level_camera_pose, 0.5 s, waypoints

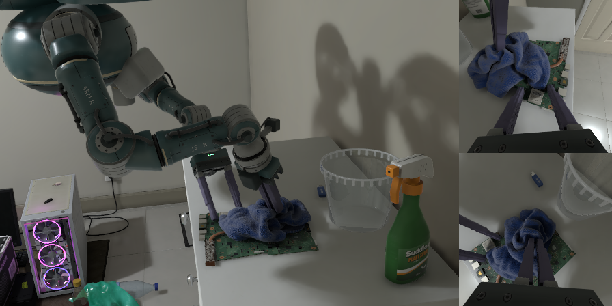R 65 502 962, 27 89 36, 77 3 -64, 6. L -37 544 1026, 27 76 -60, -91 0 -41, 50. Camera 1512, -2 37 93, 100 6 0
R516625491527589536577503436006 L491636507527576440409500459050

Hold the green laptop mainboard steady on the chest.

R516576491540576551581497441004 L489641508526579444409500458050
